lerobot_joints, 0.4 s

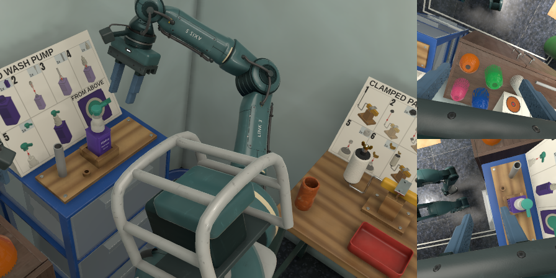R joints 150 55 -117 83 -41 102 -46, 407 -286 282, 7 39 -92, 99 -17 1, 44. L joints 159 16 -129 71 -28 105 -140, 397 125 327, 0 0 -100, 0 100 0, 110. Torso joints 267. Base. Camera -113 385 960, 29 -67 -69, -87 -48 11
{"right_j1.pos": 150.1, "right_j2.pos": 55.2, "right_j3.pos": -116.7, "right_j4.pos": 83.3, "right_j5.pos": -41.2, "right_j6.pos": 102.2, "right_j7.pos": -46.4, "right_grip.pos": 40, "left_j1.pos": 158.6, "left_j2.pos": 16.1, "left_j3.pos": -129.0, "left_j4.pos": 70.9, "left_j5.pos": -27.5, "left_j6.pos": 105.3, "left_j7.pos": -140.3, "left_grip.pos": 100, "t1.pos": 266.6, "forward.pos": 0.0, "left.pos": 0.0, "turn_left.pos": 0.0}

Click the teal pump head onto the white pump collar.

{"done": true}
